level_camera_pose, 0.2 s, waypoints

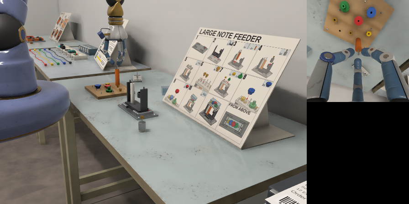R -151 224 1211, 0 100 0, -46 0 89, 18, tips 0 -17 146, 15 8 147, -15 8 147. Base. Camera 340, 0 32 95, 100 -1 0
R462556553500600500454500589018t500500500i500500500m500500500 B500500500

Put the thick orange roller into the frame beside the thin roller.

R462558553500600500454500589018
